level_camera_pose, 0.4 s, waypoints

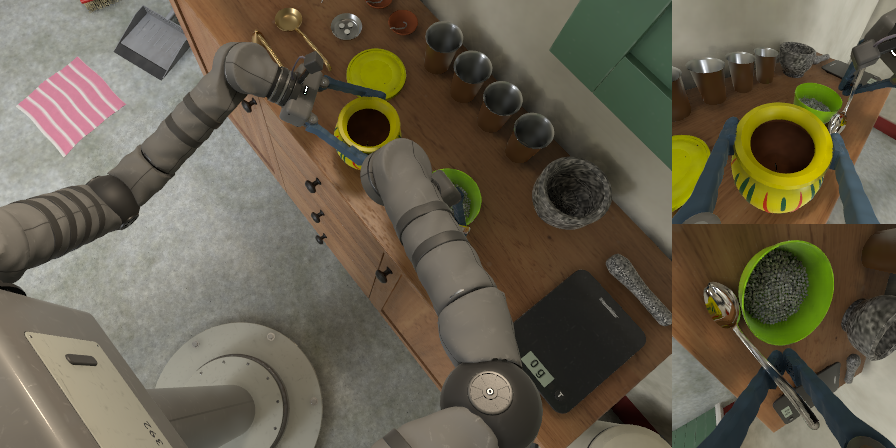R 202 895 252, 51 86 -10, 77 -40 49, 0. L 51 877 447, 87 42 -23, -26 0 -97, 115. Camera 1772, -1 96 29, 100 1 0
R550724313551586490577460549000 L513719362587542477474500403115

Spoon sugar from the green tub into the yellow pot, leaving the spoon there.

R546731307511598516586482548000 L513719362588542477474500403107
